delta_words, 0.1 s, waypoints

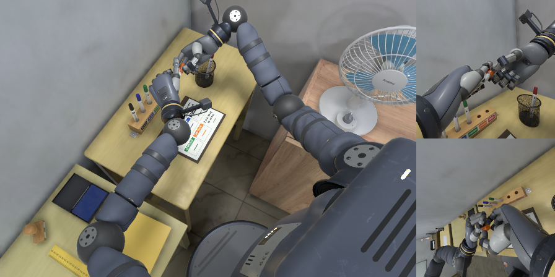R -58 624 517, -40 10 -91, -66 66 36, 4, tips 17 33 107, 18 61 109, 6 44 75, -10 40 66, -21 39 60. L -81 677 535, 12 62 78, 56 60 -57, 0, tips 63 -91 87, 22 -43 68, 5 -48 61, -13 -44 54, -29 -45 53. Base. Camera 869, 3 90 44, 100 -4 0

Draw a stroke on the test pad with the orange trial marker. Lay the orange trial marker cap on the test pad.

R away 1 tipaway 0 close 4t501504496i502492495m500500497r500500497l500500497 L away 1 tipaway 0t500501501i501497496m500497499r500499499l500500500 B500500500
